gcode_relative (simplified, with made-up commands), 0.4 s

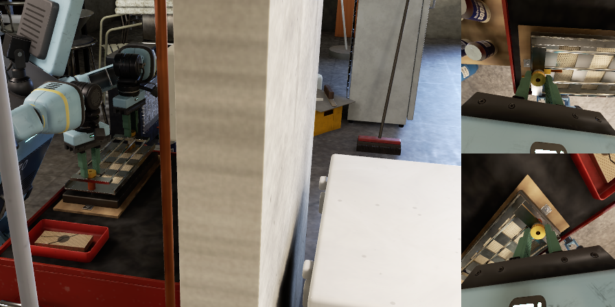R 379 -131 105, 0 0 -100, -49 -87 0, 27. L 377 164 104, -1 0 -100, -17 -99 0, 27. Base. Camera 1052 -1462 798, -20 89 -40, 98 22 1

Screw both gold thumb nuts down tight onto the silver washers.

T1 G91 G1 X0.0 Y0.0 Z0.0 A0.0 B0.0 C-20.0 S14.9
T2 G91 G1 X0.0 Y-0.3 Z-0.1 A-0.1 B-0.2 C-19.5 S14.9
